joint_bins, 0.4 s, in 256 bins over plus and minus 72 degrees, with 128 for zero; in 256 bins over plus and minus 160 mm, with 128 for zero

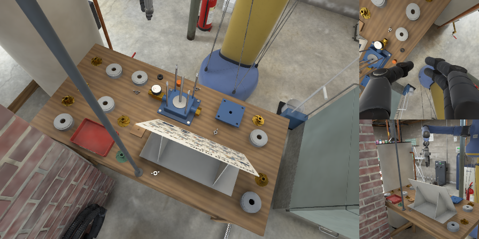R joints 107 56 -117 112 -75 4 -74, 690 -387 302, 1 0 -100, -79 -62 -1, 26, tips 0 -25 177, 15 23 178, -15 23 178. Torso joints 880. Base. Camera 1329 33 900, -40 -14 -91, -44 90 6

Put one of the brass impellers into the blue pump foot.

127 127 128 126 128 128 127 44 128 128 128 128 128 128 128 128 128 128 80 149 115
